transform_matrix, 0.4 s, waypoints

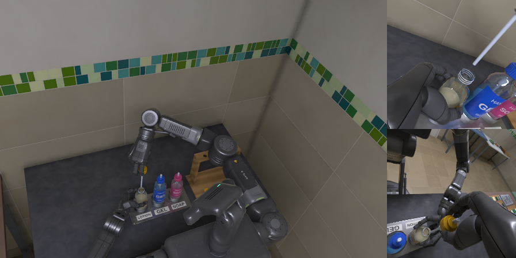R 449 87 288, -1 0 -100, -75 66 0, 26, tips 15 26 124, 23 67 126, 5 66 125, -10 43 56, -22 42 51. L 448 85 77, 16 -88 -45, -98 -18 0, 47, tips 14 -15 124, 24 -76 125, 6 -79 125, -10 -42 56, -22 -41 51. Base. Camera -320 355 1382, 60 -36 -71, -39 -91 13
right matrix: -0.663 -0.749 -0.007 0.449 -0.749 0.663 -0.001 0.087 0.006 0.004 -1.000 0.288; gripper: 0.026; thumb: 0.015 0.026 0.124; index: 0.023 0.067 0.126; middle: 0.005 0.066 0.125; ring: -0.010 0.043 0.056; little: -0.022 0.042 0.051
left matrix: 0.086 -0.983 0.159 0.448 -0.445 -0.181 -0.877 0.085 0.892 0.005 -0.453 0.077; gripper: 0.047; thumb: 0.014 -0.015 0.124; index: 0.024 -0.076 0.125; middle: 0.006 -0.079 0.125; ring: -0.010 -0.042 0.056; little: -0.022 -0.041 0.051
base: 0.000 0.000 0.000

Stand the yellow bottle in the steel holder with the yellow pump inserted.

right matrix: -0.659 -0.752 -0.007 0.449 -0.752 0.659 0.000 0.089 0.005 0.006 -1.000 0.279; gripper: 0.011; thumb: 0.017 0.058 0.112; index: 0.021 0.048 0.119; middle: 0.006 0.051 0.119; ring: -0.010 0.043 0.055
left matrix: 0.087 -0.983 0.159 0.448 -0.446 -0.181 -0.877 0.085 0.891 0.005 -0.454 0.071; gripper: 0.032; thumb: 0.018 -0.049 0.115; index: 0.023 -0.058 0.121; middle: 0.005 -0.061 0.120; little: -0.021 -0.041 0.051
